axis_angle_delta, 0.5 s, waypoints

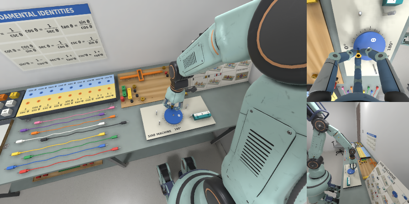R 354 14 72, 0 0 -100, -86 51 0, 11, tips 0 -12 146, 12 7 146, -12 7 146. Base. Camera 45 193 635, 53 -13 -84, -24 -97 0

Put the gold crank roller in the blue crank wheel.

position: 0.0 0.0 -0.2; gripper: 0.0; thumb: 0.0 0.6 -0.3; index: -0.9 -0.4 -0.5; middle: 0.8 -0.3 -0.4
base: 0.0 0.0 0.0
